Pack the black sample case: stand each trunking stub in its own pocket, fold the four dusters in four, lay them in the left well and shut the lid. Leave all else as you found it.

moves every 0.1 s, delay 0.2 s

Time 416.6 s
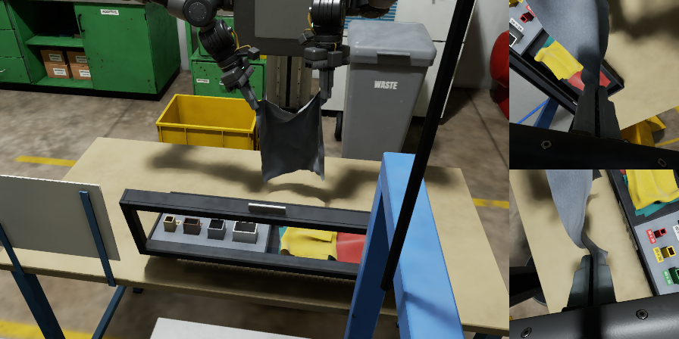C536 R500646515546587486472499404002e411564542 L546633502505598480588505548002e597538521

R489495495502496507500 L497504498500485499500e488502498
R489496495502497507500 L498504497501485500500e489502499
R489496494502497507500 L498504497501485500500
R489496494502497507500 L498504496500485499500
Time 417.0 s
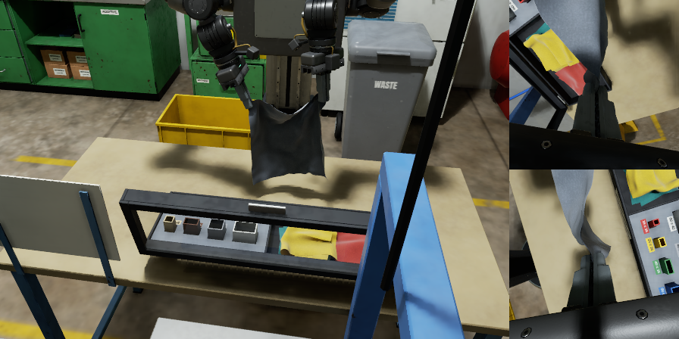C536 R495644513539592490477499403002e414559542 L545635501511598482575504566002e592539520

R489497494502497508500 L498505495500485499500
R489498493502498508500 L497505495501485499500
R489498493501499508500 L497505495501485500500
R489498493501499508500 L498505494500485500500
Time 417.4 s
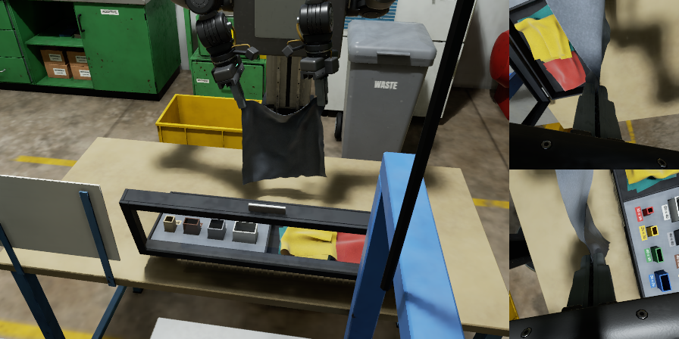C536 R490643510529595494481500402002e418555541 L544637500515598486559503580002e588541519

R489498493501499508500 L498505494501485500500
R489499493502499509500 L497505494501485499500
R489499493502499509500 L497505493501485499500
R490498493501499508500 L497505494500486500500
